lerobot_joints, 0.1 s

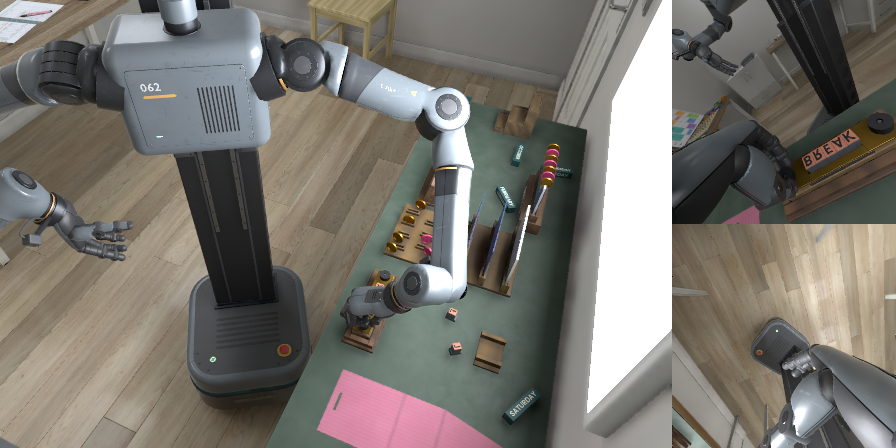R joints -35 65 13 134 -87 86 -64, 249 -181 215, -9 91 -39, -20 -40 -89, 96, tips 17 -13 122, 29 106 123, 6 107 125, -18 107 121. L joints 31 75 -64 82 -57 68 59, 415 306 59, 1 -1 -100, 42 91 0, 17, tips 17 -31 124, 25 -63 125, 6 -65 125, -13 -40 64. Torso joints 720. Base. Camera 975 137 1009, -66 12 -74, 15 99 2
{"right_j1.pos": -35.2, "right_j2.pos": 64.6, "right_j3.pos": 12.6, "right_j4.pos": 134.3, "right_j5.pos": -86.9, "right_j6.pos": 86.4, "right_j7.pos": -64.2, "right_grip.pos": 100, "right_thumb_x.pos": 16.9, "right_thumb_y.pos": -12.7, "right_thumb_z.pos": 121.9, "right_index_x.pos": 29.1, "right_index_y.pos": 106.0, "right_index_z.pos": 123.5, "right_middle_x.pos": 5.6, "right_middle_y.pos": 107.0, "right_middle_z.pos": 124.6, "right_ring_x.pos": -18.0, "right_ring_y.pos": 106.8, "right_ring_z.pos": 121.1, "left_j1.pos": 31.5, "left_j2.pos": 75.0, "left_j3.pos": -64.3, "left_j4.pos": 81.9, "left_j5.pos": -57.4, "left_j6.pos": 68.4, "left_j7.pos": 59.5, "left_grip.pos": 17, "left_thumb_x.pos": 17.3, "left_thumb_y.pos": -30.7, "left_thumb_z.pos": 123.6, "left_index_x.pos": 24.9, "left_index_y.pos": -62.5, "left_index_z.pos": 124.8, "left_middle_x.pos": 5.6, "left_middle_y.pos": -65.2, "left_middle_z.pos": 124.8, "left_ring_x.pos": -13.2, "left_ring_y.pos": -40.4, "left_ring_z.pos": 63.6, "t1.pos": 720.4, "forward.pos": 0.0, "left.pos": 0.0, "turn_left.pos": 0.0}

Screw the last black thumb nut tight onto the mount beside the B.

{"right_j1.pos": -35.3, "right_j2.pos": 64.6, "right_j3.pos": 12.7, "right_j4.pos": 134.3, "right_j5.pos": -86.9, "right_j6.pos": 86.5, "right_j7.pos": -64.3, "right_grip.pos": 100, "right_thumb_x.pos": 16.8, "right_thumb_y.pos": -12.7, "right_thumb_z.pos": 121.9, "right_index_x.pos": 29.1, "right_index_y.pos": 105.9, "right_index_z.pos": 123.5, "right_middle_x.pos": 5.6, "right_middle_y.pos": 107.0, "right_middle_z.pos": 124.6, "right_ring_x.pos": -18.0, "right_ring_y.pos": 106.8, "right_ring_z.pos": 121.1, "left_j1.pos": 40.0, "left_j2.pos": 68.4, "left_j3.pos": -68.6, "left_j4.pos": 76.0, "left_j5.pos": -67.5, "left_j6.pos": 83.4, "left_j7.pos": 43.9, "left_grip.pos": 2, "left_thumb_x.pos": 18.9, "left_thumb_y.pos": -46.8, "left_thumb_z.pos": 118.2, "left_index_x.pos": 23.9, "left_index_y.pos": -53.0, "left_index_z.pos": 121.9, "left_middle_x.pos": 5.6, "left_middle_y.pos": -55.6, "left_middle_z.pos": 120.8, "left_ring_x.pos": -13.2, "left_ring_y.pos": -40.4, "left_ring_z.pos": 61.3, "t1.pos": 720.5, "forward.pos": -0.1, "left.pos": 0.0, "turn_left.pos": 0.0}
